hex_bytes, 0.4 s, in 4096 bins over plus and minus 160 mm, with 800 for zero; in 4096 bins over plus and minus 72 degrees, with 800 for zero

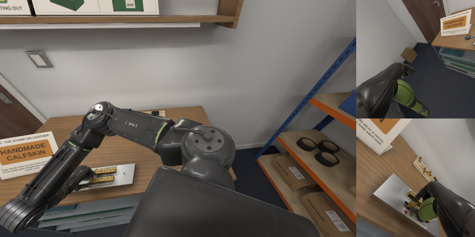R -382 548 203, 17 97 20, -13 -18 98, 6, tips 15 32 124, 16 60 125, 7 45 63, -10 43 56, -22 42 51. L -428 213 -301, 0 100 0, 94 0 -34, 96, tips 15 12 123, 21 -106 124, 4 -106 125, -13 -107 122, -28 -104 102. Base. Head -70 42. Camera 597, 0 67 74, 100 0 0

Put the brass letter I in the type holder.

7FF7E481986280A7EFFFF800800800800800800800800800800800800800800800800800800800800800000800800800800800800800800800800800800800800800800800800800800
